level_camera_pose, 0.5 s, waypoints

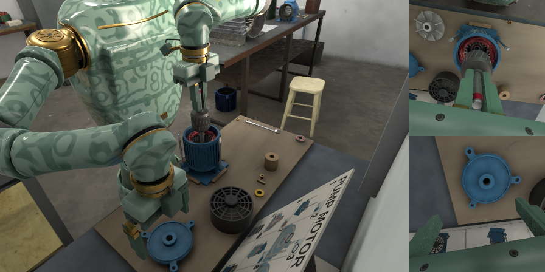R -101 429 301, -1 100 0, 58 1 82, 110. L -30 318 585, 0 100 0, 70 0 71, 11. Base. Camera 553, -3 58 81, 100 5 0
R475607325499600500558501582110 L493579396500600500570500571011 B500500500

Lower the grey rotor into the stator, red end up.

L492588396500600500570500571000
